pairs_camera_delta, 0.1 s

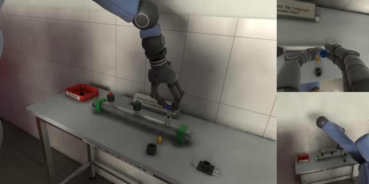R 123 51 788, 28 83 48, 81 7 -58, 14, tips 0 -19 176, 15 14 176, -15 21 178. Base. Camera 1293, 4 -92 -40

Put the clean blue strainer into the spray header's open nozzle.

position x=+0 y=+2 z=+2 rotation rx=+0.8 ry=-0.2 rz=+0.6 grip=-13 thumb thumb_x=+0 thumb_y=+5 thumb_z=-2 index index_x=+0 index_y=+0 index_z=+0 middle middle_x=+0 middle_y=-7 middle_z=-2 | base forward=+0 left=+0 turn_left=+0.0
